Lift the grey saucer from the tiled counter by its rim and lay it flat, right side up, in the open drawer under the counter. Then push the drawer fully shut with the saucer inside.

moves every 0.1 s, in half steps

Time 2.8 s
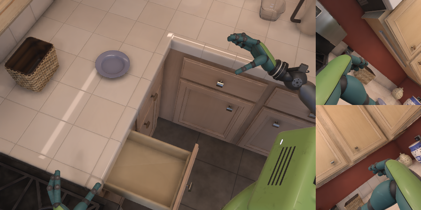C559 R574687411401504485484458590096t515488623i521606624m504606625r487607622l472604602e685733350 L456712311522496597595525480096t515512623i521394624m504394625r487393622l472396602e526761211

hold
R484506505504500495500t500503501i500498501m500499500r500498500l500499501
R462518514512502488500t500513503i500494502m500496500r500495500l500497502
R444524520517504485500t500504501i500496501m500495500
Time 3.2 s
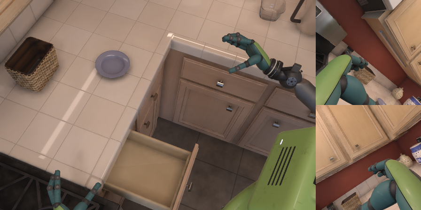C559 R569690413402510486483454587092t515495625i521602626m504604625r488603622l472602603e685730354 L456712311522496597595525480096t515512623i521394624m504394625r487393622l472396602e526761211

R440526520518504484500t500512503i500493502m500495501r500495500l500496502e481474554
R441526522520504483500t500499499i500501499m500498500r500498500l500499501e451524542
R438524521520504483500t500499499i500502499m500497500r500498500l500498501
R438524521519504481500t500498498m500496499r500497500l500498501
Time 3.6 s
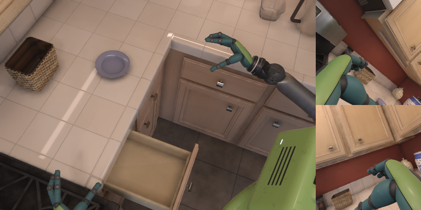C559 R555696418403525491478444580086t515497626i521596627m504599625r488599622l472598605e676731364 L456712311522496597595525480096t515512623i521394624m504394625r487393622l472396602e526761211

R436524522519504481500i500502499m500496500r500496500l500497501
R438524521520504483500t500501499i500498498m500495500r500495500l500497501
R438524521520504483500t500505501i500502499m500498500r500497500l500499500
R437526520520504483500t500518501i500498500m500495500r500497500l500501500
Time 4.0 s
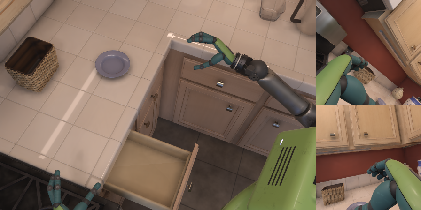C559 R541702423408538498472436571079t515501625i521596626m504594625r488594622l473592608e662737371 L456712311522496597595525480096t515512623i521394624m504394625r487393622l472396602e526761211

R435528521520504483500t500503500i500503499m500497500r500498500l499500500
R438528521518504484500t500500499i500496499m500495500r500495500l500498501
R438530521519506481500t500498499i500493499m500496500r500495500l500497501
R437534520519506481500t500503499i500491499m500495500r500495500l500496501
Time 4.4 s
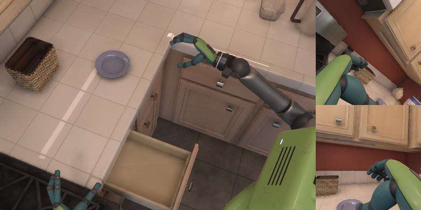C559 R527709428414550507465430563068t515506624i521589626m504589625r488589622l473590609e648740376 L456712311522496597595525480096t515512623i521394624m504394625r487393622l472396602e526761211

R437538520520504483500t500504500i500496500m500496500r500496500l500496501
R437542520520504483500t500505500i500495500m500495500r500495500l500496500
R437546520518504484500t500510500i500495500m500498500r500494500l500495500
R435552521518504484500t501520498i500489499m500495499r500495500
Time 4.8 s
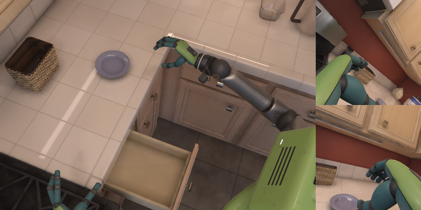C559 R513720432421559517457427553053t515515624i521582625m504584625r488582622l473584609e635742379 L456712311522496597595525480096t515512623i521394624m504394625r487393622l472396602e526761211

R438556521520504483500t500502500i500497500m500496500l500497500
R437560520520504483500t500498500i500497500m500495500r500496500l500497500
R435566521519504481500t500498500m500501500r500494500l500495500
R435568521520504483500t501513498i500493499m500499499
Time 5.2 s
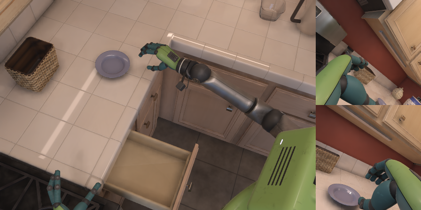C559 R500734437430565528448426543045t515519624i521577625m504580625r488577622l473579609e622743379 L456712311522496597595525480096t515512623i521394624m504394625r487393622l472396602e526761211

R440568520518504484500t500502500i500496500m500495500l500497500
R447562516515504486500t499499501m500496501r500498500l500498500
R456550513514504489500i500500501m500496501
R475530508509502492500t500502500i500499500m500501500l500499500
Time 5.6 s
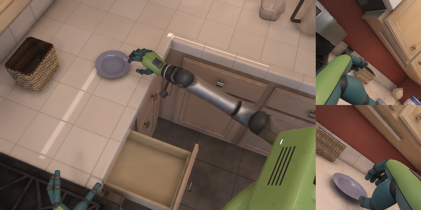C559 R489746440437568538442427536039t515521624i521574625m504575625r488574622l472576609e609744377 L456712311522496597595525480096t515512623i521394624m504394625r487393622l472396602e526761211

R490512503t501511498i500494499m500498499
Rt500499500i501500500m500498500
hold
Rt499496501i500501500m500500501
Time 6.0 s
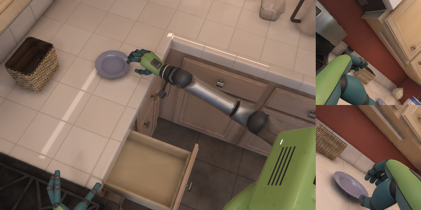C559 R489747441438568538442427535036t515522624i521573625m504574625r488574622l472576609e608743377 L456712311522496597595525480096t515512623i521394624m504394625r487393622l472396602e526761211

R494512501t500499500r500497500l500497500
R483530503t501508498i499496499m500498499r500494500l500494500
R477540505t500502500i500498500m500496499r500498500l500498500
R477542505t500502501i500497501m500495500r500497500l500497500
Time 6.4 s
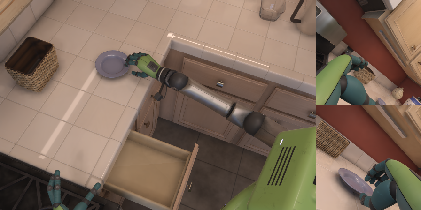C559 R485754442438568538441427535030t515526624i521570625m504571625r488570622l472572609e604744376 L456712311522496597595525480096t515512623i521394624m504394625r487393622l472396602e526761211

R475532508i500497501m500496500
R472520512t500505499i500498500m500499500
R472508515t501518495i500491498m500495499
R473504517t500499500i500499500m499500500l500499500
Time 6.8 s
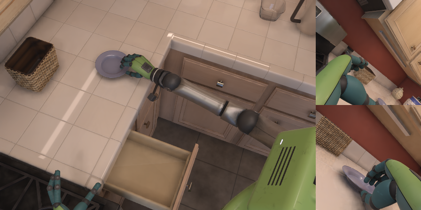C559 R479758444438568538442427535015t516535622i521563625m504567625r488568622l472570609e598741376 L456712311522496597595525480096t515512623i521394624m504394625r487393622l472396602e526761211

R478502514t499495501i500498500m500496500r500496500l500496500
R491502508t500498501m500500501r500494500l500494500
R498504501t501514496i500493498m500497499
R500506500t503528489i500486495m500494497r500497500l500497500
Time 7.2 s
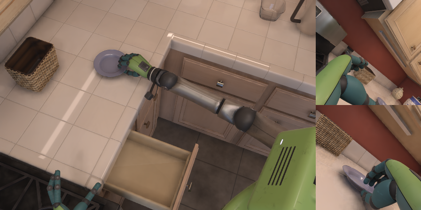C559 R477758446438568538442427535010t516537622i521560624m504565624r488562622l472564609e594738377 L456712311522496597595525480096t515512623i521394624m504394625r487393622l472396602e526761211

R500506500t499494501i500498501m500495500r500496500l500495500
R500506500t499486504i500506502m500498501r500495500l500494500
Rm500498502r500501500
Rm500496501r500503500
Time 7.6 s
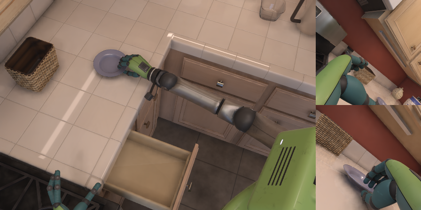C559 R477759446437568538442427535014t515533623i521563625m504560625r488560622l472558609e594738377 L456712311522496597595525480096t515512623i521394624m504394625r487393622l472396602e526761211

Rm500495500l500496500
Rm500494500l500495500
Rm500495500
Rt500498501m500499500l501499500
Rt501509498i500495499m500498498r500498499l501503500
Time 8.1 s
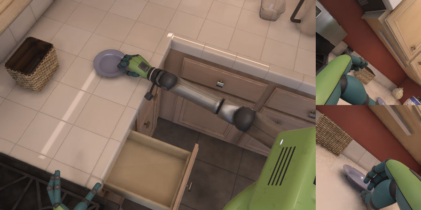C559 R477759446437568538442427535012t515532623i521564625m504555626r488562622l472554609e594738377 L456712311522496597595525480096t515512623i521394624m504394625r487393622l472396602e526761211

Rt503522492i499487496m501494496r500497499
Rt504534483i499481492m501490494r500495498l500502500
Rt504530484i499485493m501488494
R502496499t504529484m500485493r500497499l500499500
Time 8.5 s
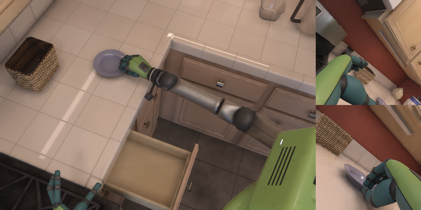C559 R477759446437568538442427535000t516541621i520555622m505556625r488558620l473557609e594738377 L456712311522496597595525480096t515512623i521394624m504394625r487393622l472396602e526761211

R503482498501500502500i500487495m500484493l500498500
R505466497t504529484i501486495l500498500
R506458499501500502500t504530484i501484494r500499500l500498500
R507452496500500504500t503530484i500482492m504486494l500497500
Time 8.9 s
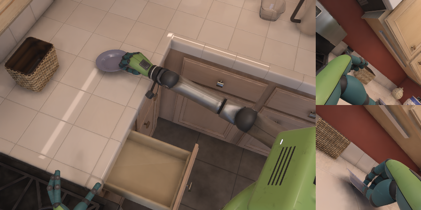C559 R478753445437567539443426534000t517542621i522556624m501553625r488555619l473554609e596739377 L456712311522496597595525480096t515512623i521394624m504394625r487393622l472396602e526761211

R512448493500498504500
R518444487501496502500
R526438477502494503500t500530483m503485491r501497499
R534442460502494503500
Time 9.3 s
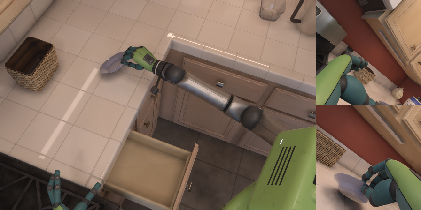C559 R482741442434565538444424532000t519542621i528554624m503553626r488557620l472552609e602739379 L455712311522496597595525480096t515512623i521394624m504394625r487393622l472396602e526761211

R539464441502494503500
R540484427503496505500t499529484i491482491
R533496431501496506500
R526498447t499528485i492480490r500496498
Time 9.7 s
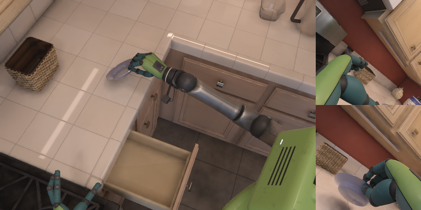C559 R490736428431562537445422529000t519544621i525557625m504553626r488556620l472552609e612748374 L456712311522496597595525480096t515512623i521394624m504394625r487393622l472396602e526760211

R513500471501498502500
Rt499526487i496477488m501484491r500497499
hold
Rt498525486m501486491r500500501
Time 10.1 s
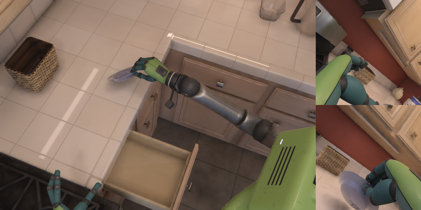C559 R491736425430562536445421529000t519544621i519558625m504551625r488553619l472552609e614750372 L456712311522496597595525480096t515512623i521394624m504394625r487393622l472396602e526761211

R505498492
R516498465500498500500
R528498434t497525486m501489493r500498500
R538498412499496498500
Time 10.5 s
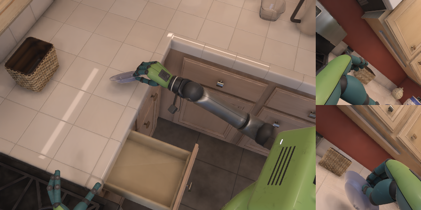C559 R495735417430562536445422528000t519544621i518558625m504550625r488553620l472552609e617753367 L456712311522496597595525480096t515512623i521394624m504394625r487393622l472396602e526761211

R541498402498494497500
R545498398t496524486m502488493r500498500
R543498397499496498500e542530449
R544498396498494497500t495524487i502476488m501489494
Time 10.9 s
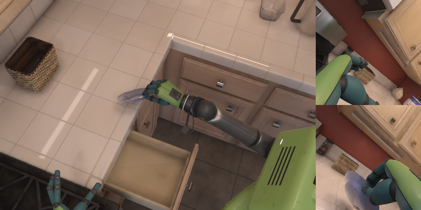C559 R503735398430564533443423527000t519544621i518558625m505550625r488551620l472552609e626761356 L455712311522496597595525480096t515512623i521394624m504394625r487393622l472396602e526761211

R545500398498494497500m499490494r500498499
R542502395498494497500
R539506394
R530524400498496497500t493525487m501488493
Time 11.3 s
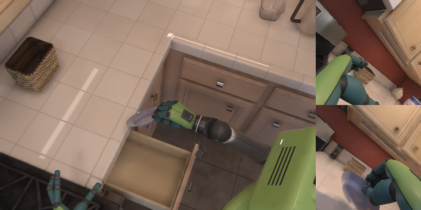C559 R513736373431566530440425526000t519544621i520558625m503550625r488549619l472552609e634766343 L455712311522496597595525480096t515512623i521394624m504394625r487393622l472396602e526761211

R517546408497494495500
R497570429498494492500
R481590446498496492500
R471598464498498492500
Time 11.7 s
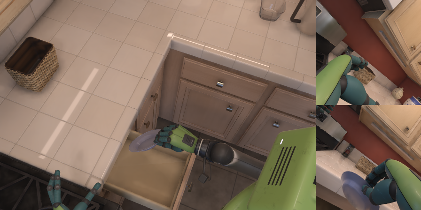C559 R514750356433570526435428525000t519544622i520558625m505551626r488549619l472552609e638769327 L456712311522496597595525480096t515512623i521394624m504394625r487393622l472396602e526761211

R465600477495498491500t492525486
R458600488495498491500
R453598500497498490500
R450596510497500490500
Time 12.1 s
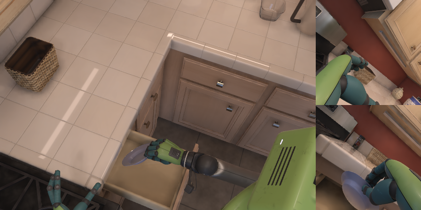C559 R507770353437574523430433526000t519544622i520558625m505551626r488549619l472552609e634771321 L456712311522496597595525480096t515512623i521394624m504394625r487393622l472396602e526761211

R448594518497500490500
R449590519495500489500
R453584519495500489500
R464568515497500490500t491524486i500476487
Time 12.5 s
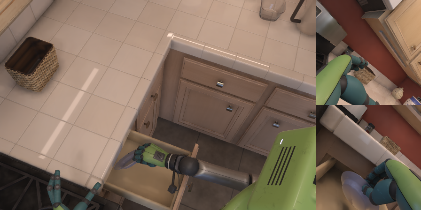C559 R495793356445581520424441528000t519544622i520558625m505551626r488549619l472552609e622772322 L456712311522496597595525480096t515512623i521394624m504394625r487393622l472396602e526761211

R476558510495500489500
R485548507496500486500
R493550504494500483500t496517492i500483492m500491495
R495550503492500479500t498507498i500496499m500497499
